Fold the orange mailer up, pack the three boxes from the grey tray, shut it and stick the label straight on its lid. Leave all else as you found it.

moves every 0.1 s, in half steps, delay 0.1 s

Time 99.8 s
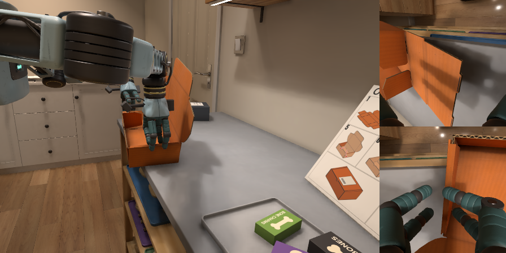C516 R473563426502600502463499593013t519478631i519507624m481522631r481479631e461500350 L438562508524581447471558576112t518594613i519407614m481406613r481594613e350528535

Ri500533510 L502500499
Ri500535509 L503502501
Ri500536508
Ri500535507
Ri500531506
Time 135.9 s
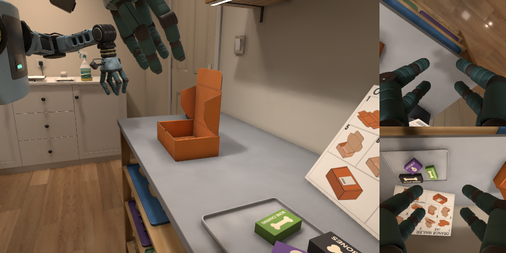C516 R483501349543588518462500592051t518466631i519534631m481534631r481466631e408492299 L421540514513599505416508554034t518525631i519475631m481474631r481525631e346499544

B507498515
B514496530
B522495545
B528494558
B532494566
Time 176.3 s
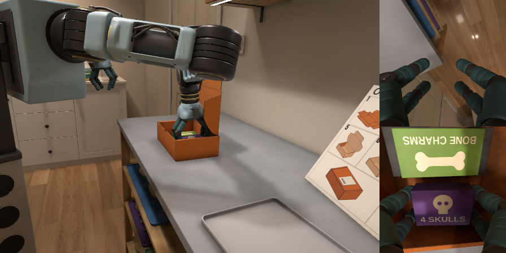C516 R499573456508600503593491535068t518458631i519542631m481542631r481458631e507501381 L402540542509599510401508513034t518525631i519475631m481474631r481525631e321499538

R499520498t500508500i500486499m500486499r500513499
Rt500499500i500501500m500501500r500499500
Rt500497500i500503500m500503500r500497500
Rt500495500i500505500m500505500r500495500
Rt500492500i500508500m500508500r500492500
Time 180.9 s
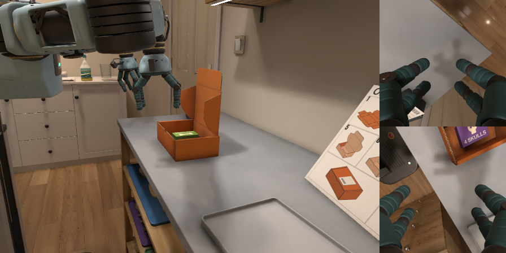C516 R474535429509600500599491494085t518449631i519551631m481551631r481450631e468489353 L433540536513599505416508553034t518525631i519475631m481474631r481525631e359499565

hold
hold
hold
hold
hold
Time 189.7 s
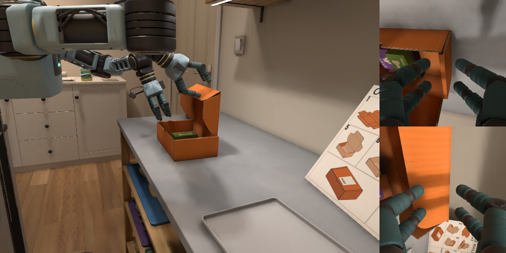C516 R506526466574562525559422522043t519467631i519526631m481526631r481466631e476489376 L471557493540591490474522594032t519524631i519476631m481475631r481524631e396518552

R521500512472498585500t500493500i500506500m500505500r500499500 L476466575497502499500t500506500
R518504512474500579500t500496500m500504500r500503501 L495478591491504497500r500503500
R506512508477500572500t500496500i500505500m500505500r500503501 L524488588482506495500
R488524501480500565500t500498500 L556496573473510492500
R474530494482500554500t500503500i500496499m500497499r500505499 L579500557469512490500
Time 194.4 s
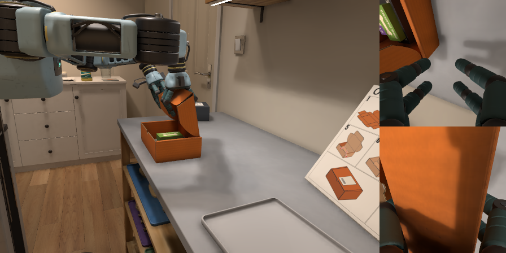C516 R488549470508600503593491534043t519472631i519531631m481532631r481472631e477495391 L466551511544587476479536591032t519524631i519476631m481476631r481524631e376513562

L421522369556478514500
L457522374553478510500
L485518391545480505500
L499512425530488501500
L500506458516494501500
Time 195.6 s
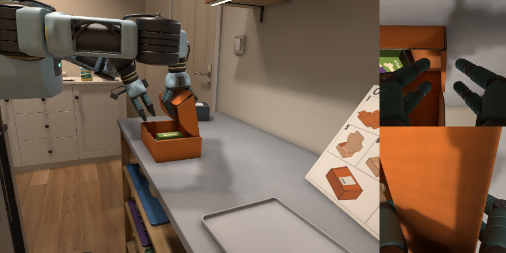C516 R488549469508600503593491534043t519472631i519532631m481532631r481472631e477495391 L457557487538591514464500593032t519524631i519476631m481476631r481524631e402520546

Rt500499500i500501500m500501499r500499500 L464508466490498490500
Rt500496500i500504500m500503500r500496500 L444514444484498484500
Rt500494500i500506500m500505500r500494500 L434520429479498480500
Rt500480500i500516500m500516500r500481500 L445532417475498478500
Rt500478500i500513500m500513500r500479500 L463544409473498475500
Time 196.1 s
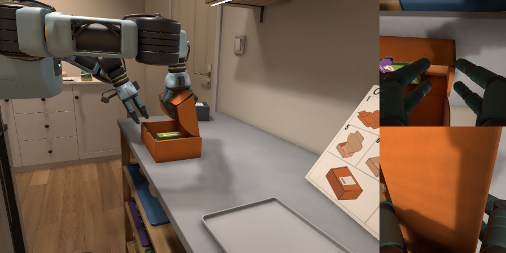C516 R488549469508600503593491534049t519469631i519534631m481534631r481469631e477495391 L450558480545589509464509593032t519524631i519476631m481476631r481524631e400524545

Rt500479499r500479499 L491556406473498475500
Rt500487498r500485498 L514560408475498474500e500546458
Rt500494499i500502500m500502500r500491499 L533558421481498479500e509534457
Rt500499500i500496500m500497500r500500501 L543548439
Rt500510502i500489500m500489500r500514502 L541530464
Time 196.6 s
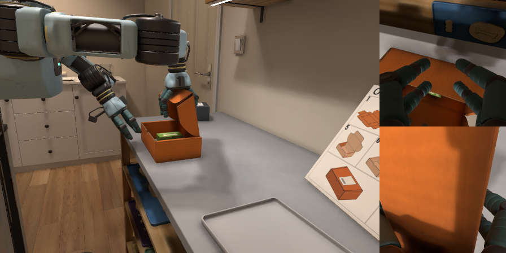C516 R488549469508600503593491534088t519443630i519547631m481547631r481444630e477495391 L450570460560580495465532588032t519524631i519476631m481476631r481524631e401535536

Rt500511502r500516502 L531516486496500498500
Rt500510501 L519504496
Rt500508500i500493500m500493500r500510500
Rt500508500i500493500m500493500r500508500 L503500501
Rt500507500i500492499m500493499r500509499
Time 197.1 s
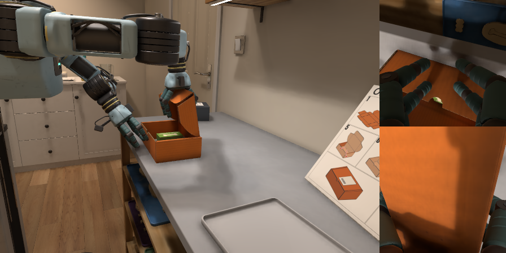C516 R488549469508600503594491534065t519454631i519536631m481536631r481459632e477495391 L455573457561579493465534587032t519524631i519476631m481476631r481524631e402536534

Rt500507500i500492499m500492499r500509499
Rt500506500i500493499m500492499r500508499 Lm500499501
Rt500503500i500496500m500495500r500503500
Ri500498500m500497500r500499500
Rt500499500i500499500m500499500
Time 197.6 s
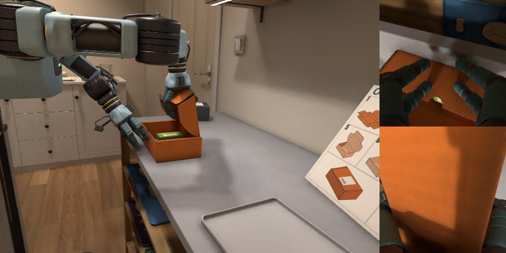C516 R488549469509600503593491534051t519464631i519531631m481532631r481467631e477495391 L455573457561579493466534587032t519524631i519476631m481476631r481524631e402536534

Ri500499500r500499500
Rt500501500m500499500r500501500
Rt500498500i500502500m500502500r500499500
Rt500496500i500504500m500504500r500497500
Rt500489500i500513500m500513500r500488500 Lm500499500
Rt500476499i500525500m500528499r500473499
Rt500474498m500531497r500470498
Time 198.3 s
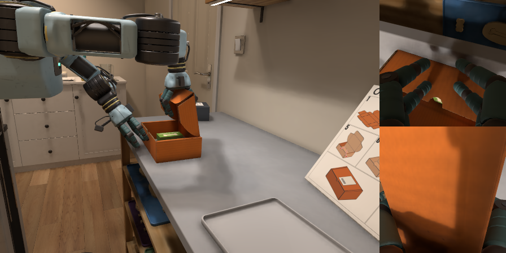C516 R488549469508600503593491534066t519456631i519538631m481539631r481461631e477495391 L455573457561579493466534587032t519524631i519476631m481476631r481524631e402536534

Rt500477497m500517499r500473497
Rt500486497m500504500r500492500
Rt500498500i500498500m500495501r500505501
Rt500513504i500489502m500487503r500518504
Rt500516504
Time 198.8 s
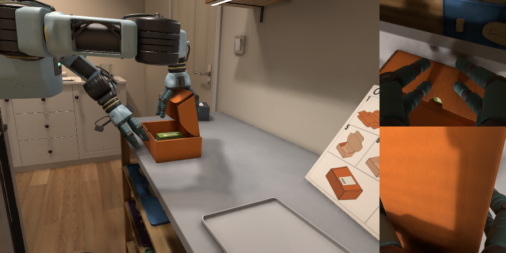C516 R488549469508600503593491534112t519429628i519557631m481559631r481436630e477495391 L455573457561579493466534587032t519524631i519476631m481476631r481524631e402536534

Ri500491501
Rm500495501r500506501
R497496499t500503500i500496500m500496500r500505500
R493492497t500503500i500496500m500496500
R491482497t500503500r500504500
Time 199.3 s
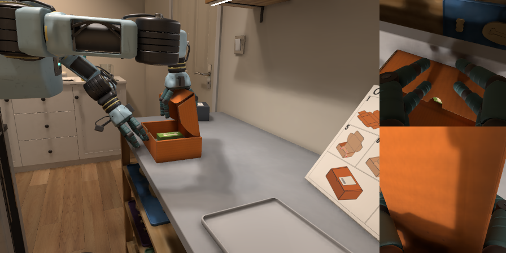C516 R488549469508600503594491534085t519445632i519546633m481548633r481451633e477495391 L455573457561579493466534587032t519524631i519476631m481476631r481524631e402536534

R488470496t500503500i500496500m500496500r500504500
R488454496t500504500i500497499m500496499r500504499
R488436496t500503500i500499499m500499499r500502499
R491422497
R493414497t500495500i500512500m500510500r500491500
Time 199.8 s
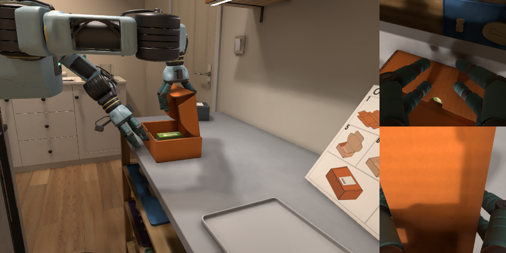C516 R486540469508600503593491534075t519450632i519541632m481543632r481456632e477491391 L455573457561579493466534587032t519524631i519476631m481476631r481524631e402536534

R494412499t500492499i500517499m500514499r500486499
R497410499m500513499
R497416499t500509499i500491499m500493499r500509499
R497428499t500511499i500489499m500491499r500510499
R497446499t500511500i500489500r500511500
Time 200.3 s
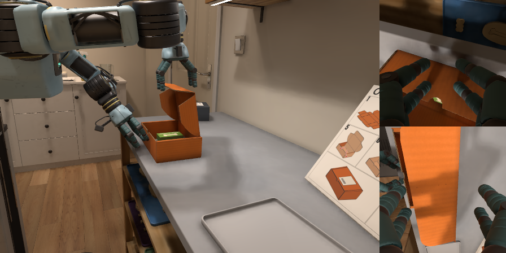C516 R485523469508600504593491534086t519448631i519551632m481551632r481449632e477484392 L455573457561579493466534587032t519524631i519476631m481475631r481524631e402536534

Rt500511500i500489500m500490500r500511500
Rt500512500i500490500m500489500r500511500
Rt500504500i500494500m500494500r500506500 Lm500500499
Rt500514498i500478496m500478497r500522496
Rt500503500i500496500m500497500r500504500
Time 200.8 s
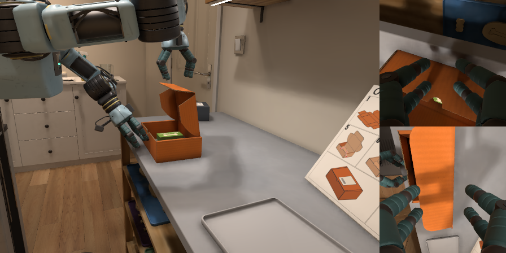C516 R485518468508600503593491534058t519463631i519537631m481538631r481463631e477482393 L455573457561579493466534587032t519524631i519476631m481475631r481524631e402536534

Rt500515497i500480496m500480496r500520496 Lm500500501
R499500498501500497500t500497501i500507501m500505501r500493501 Lm500500501
R506502488503500491500e500496483
R514508478506498481500e500496466
R520510469510496476500
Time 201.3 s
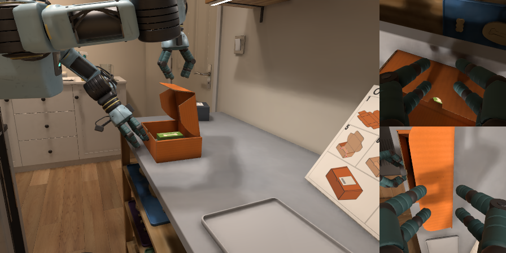C516 R486518468510599504593489534043t519469631i519528630m481529631r481472630e477482392 L455573457561579493466534587032t519524631i519476631m481475631r481524631e402536534

R522512468509496474500m500502500
R516516477506498481500
R506520488503498491500
R495528493499500503500
R487536495495500511500
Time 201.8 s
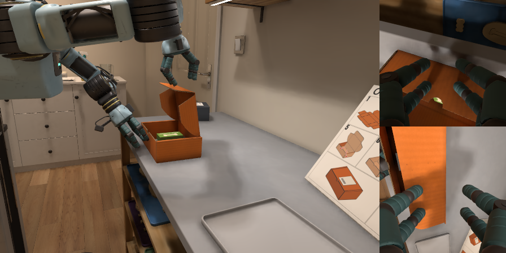C516 R490521463524597509590474535051t519466631i519534631m481534631r481466631e477483384 L455573457561579493466534587032t519524631i519476631m481476631r481524631e402536534

R484542494494500516500
R487546495493500517500
R491546497494500519500
R492546498492500520500
R486542505492500523500
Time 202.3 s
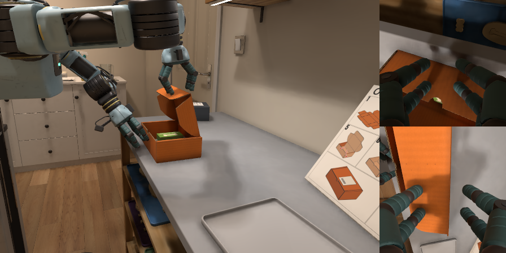C516 R488529462514599506592485536052t519466631i519534631m481534631r481466631e477487384 L455573457561579493466534587032t519524631i519476631m481475631r481524631e402536534

R478536510490500524500t500500499 Lm500501499
R469534512492500520500
R465530510
R472522505
Lm500500501
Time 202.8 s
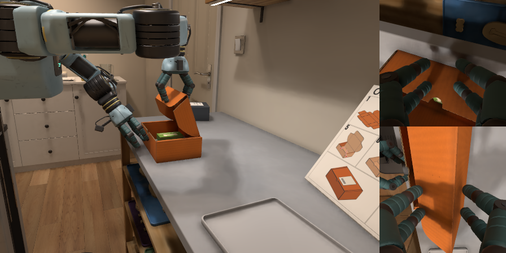C516 R483537464499600500593501536052t519466630i519534631m481534631r481466631e477491388 L455573457561579493466534587032t519524631i519476631m481476631r481524631e402536534

hold
Rt500500501
hold
Rr500501500 Lm500499500
R488508501
R475524503501500497500i500499500
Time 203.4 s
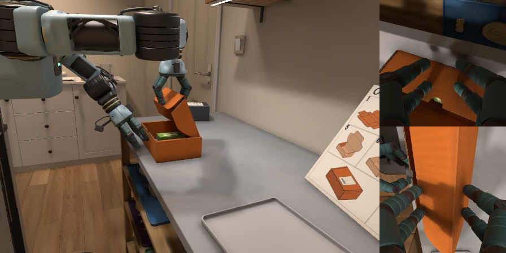C516 R481538464499600500593501536053t519465631i519535631m481535631r481465631e477492388 L455573457561579493466534587032t519524631i519476631m481476631r481524631e402536534

R463536506501500494500t500498500i500501500m500501499r500499500e500508500
R460542509503498491500
R461544510505498489500t500496499i500503500m500503499r500496500
R462548509505498489500t500496500r500496500
R470544509504498492500i500496501m500496501r500496500
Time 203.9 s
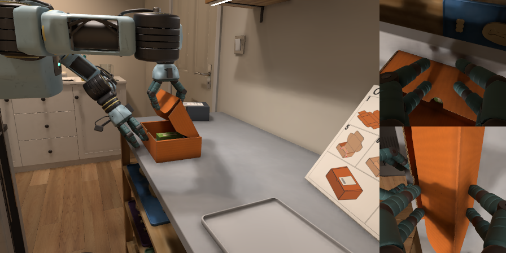C516 R476544465505600502593495536064t518462631i519542631m481543630r481463631e477494388 L455573457561579493465534587032t519524631i519476631m481476631r481524631e402535534

R483526507503500493500i500496501m500495501 Lr500501501
Rt500504500i500495501m500494501r500506500
Rt500508499i500492500m500491500r500512499
hold
Ri500492499r500509499
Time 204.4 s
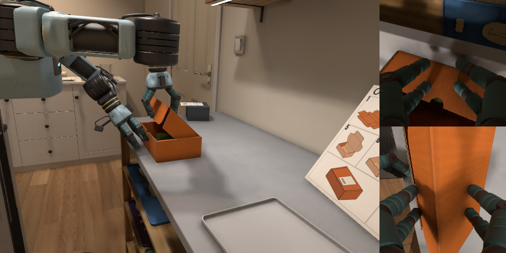C516 R473549466509600503593490536060t518463631i519539631m481539631r481464631e477495388 L455573457561579493465534587032t519524631i519476631m481476631r481524631e402535534

Rm500492500r500505500
hold
hold
hold
Rt500499501i500497500m500496500r500501500 L483498514501514504500
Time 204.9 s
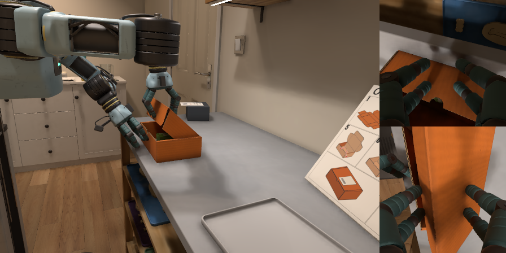C516 R473549466509600503593490536056t518466630i519538631m481538631r481466631e477495388 L455573457561579493465534587032t519524631i519476631m481476631r481524631e402535534

Rt500498501i500499500m500498500r500499500 L466494531500526510500
Ri500500501m500499500r500498500 L445490568493534517500
Rt500498500i500501500 L433486600483532524500
Ri500501500m500501500r500499500 L431484626474526525500
L435484638468518524500
